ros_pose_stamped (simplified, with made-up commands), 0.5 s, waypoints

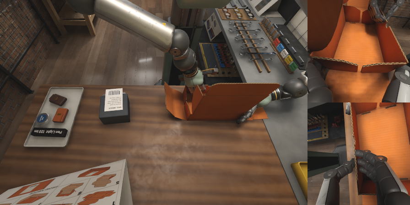R 407 -20 63, -11 50 -86, 98 -7 -17, 0, tips 0 -12 142, 23 0 144, 0 3 144, -23 6 143. L 487 130 33, -4 -86 -50, -100 4 1, 126, tips 0 95 132, 23 -102 129, 0 -90 137, -23 -89 138. Base. Camera 814 -270 612, -52 4 -86, 6 100 2
right_pose: {position: {x: 0.4066, y: -0.0201, z: 0.0633}, orientation: {x: -0.720, y: -0.642, z: -0.128, w: 0.231}}
right_gripper: {position: 0.0000}
right_thumb: {thumb_x: 0.0000, thumb_y: -0.0122, thumb_z: 0.1424}
right_index: {index_x: 0.0230, index_y: 0.0003, index_z: 0.1444}
right_middle: {middle_x: 0.0000, middle_y: 0.0027, middle_z: 0.1442}
right_ring: {ring_x: -0.0230, ring_y: 0.0058, ring_z: 0.1432}
left_pose: {position: {x: 0.4867, y: 0.1303, z: 0.0333}, orientation: {x: 0.602, y: -0.624, z: 0.340, w: 0.364}}
left_gripper: {position: 0.1261}
left_thumb: {thumb_x: 0.0000, thumb_y: 0.0950, thumb_z: 0.1324}
left_index: {index_x: 0.0230, index_y: -0.1016, index_z: 0.1290}
left_middle: {middle_x: 0.0000, middle_y: -0.0898, middle_z: 0.1373}
left_ring: {ring_x: -0.0230, ring_y: -0.0889, ring_z: 0.1376}
base: {forward: 0.0000, left: 0.0000, turn_left: 0.000}

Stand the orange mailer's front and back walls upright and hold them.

right_pose: {position: {x: 0.4062, y: -0.0202, z: 0.0566}, orientation: {x: -0.719, y: -0.644, z: -0.126, w: 0.229}}
right_thumb: {thumb_x: 0.0000, thumb_y: 0.0115, thumb_z: 0.1293}
right_index: {index_x: 0.0230, index_y: -0.0127, index_z: 0.1377}
right_middle: {middle_x: 0.0000, middle_y: -0.0088, middle_z: 0.1392}
right_ring: {ring_x: -0.0230, ring_y: 0.0010, ring_z: 0.1412}
left_pose: {position: {x: 0.4878, y: 0.1278, z: 0.0316}, orientation: {x: 0.600, y: -0.626, z: 0.340, w: 0.362}}
left_thumb: {thumb_x: 0.0000, thumb_y: 0.0864, thumb_z: 0.1382}
left_index: {index_x: 0.0230, index_y: -0.1000, index_z: 0.1301}
left_middle: {middle_x: 0.0000, middle_y: -0.0822, middle_z: 0.1412}
left_ring: {ring_x: -0.0230, ring_y: -0.0821, ring_z: 0.1419}
